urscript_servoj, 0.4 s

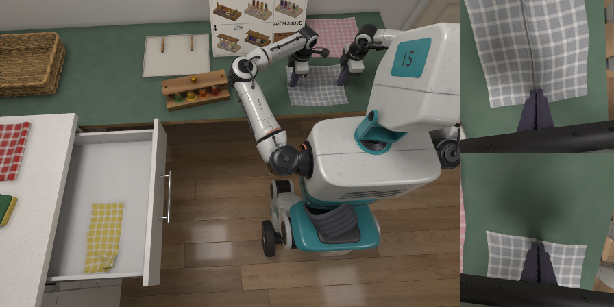R joints 117 21 -121 88 -62 72 -33, 496 -106 14, 0 0 -100, -100 3 0, 2. L joints 105 24 -104 86 105 -83 -32, 502 104 14, 0 0 -100, -100 3 0, 2. Torso joints 204. Base. Camera -257 404 1002, 40 0 -92, -5 -100 -2
servoj([2.0450, 0.3596, -2.1160, 1.5304, -1.0901, 1.2564, -0.5707]) # right
rq_move(250) # right
servoj([1.8401, 0.4183, -1.8222, 1.4937, 1.8260, -1.4565, -0.5669]) # left
rq_move(250) # left
set_torso([0.204])
set_base([0.000, 0.000, 0.0000])

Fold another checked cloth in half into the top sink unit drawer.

servoj([2.0580, 0.3632, -2.1062, 1.5279, -1.0817, 1.2745, -0.5735]) # right
rq_move(255) # right
servoj([1.8488, 0.4187, -1.8124, 1.4906, 1.8344, -1.4726, -0.5691]) # left
rq_move(255) # left
